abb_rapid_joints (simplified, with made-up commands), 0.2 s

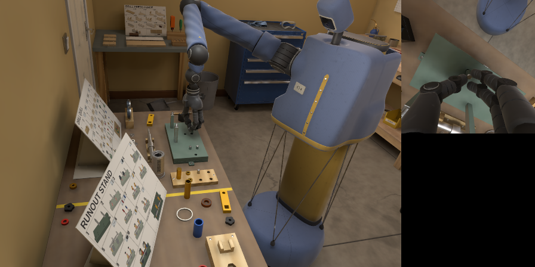R joints 124 54 -127 129 -70 11 63, 591 -311 78, -1 4 -100, -12 99 4, 1, tips 0 -12 176, 15 14 178, -15 8 177. Torso joints 598. Base. Camera 1355 704 845, -53 -65 -53, -80 59 8
MoveAbsJ [124.1,54.1,-127.0,128.5,-69.6,10.8,62.9], v10, fine, tool0;
g_MoveTo 0.8;
Set_thumb [0.0,-12.2,176.4];
Set_index [15.2,14.3,177.9];
Set_middle [-15.2,8.1,176.9];
Set_torso [598.2];
Set_base [0.0,0.0,0.0];

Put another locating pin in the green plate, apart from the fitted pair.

MoveAbsJ [123.6,55.5,-126.9,127.7,-68.7,11.8,61.3], v30, fine, tool0;
g_MoveTo 0.0;
Set_thumb [0.0,-8.1,174.7];
Set_index [15.2,9.6,176.6];
Set_middle [-15.2,7.9,176.9];
